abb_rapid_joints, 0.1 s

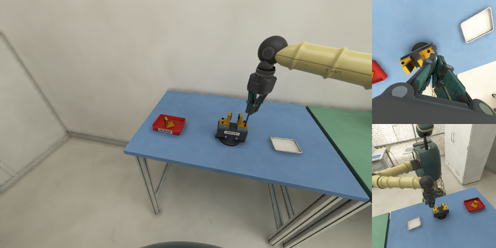R joints 116 50 78 106 108 93 -76, 704 -221 198, 1 0 -100, -75 -66 -1, 4. Torso joints 539. Base. Camera 135 8 550, 78 8 -63, 10 -99 0
MoveAbsJ [116.4,49.6,77.6,106.1,108.1,92.6,-76.3], vmax, fine, tool0;
g_MoveTo 4.0;
Set_torso [539.5];
Set_base [0.0,0.0,0.0];

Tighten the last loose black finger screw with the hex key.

MoveAbsJ [118.2,49.9,75.2,106.7,109.2,91.8,-50.8], vmax, fine, tool0;
g_MoveTo 0.0;
Set_torso [538.3];
Set_base [-0.1,0.0,0.0];
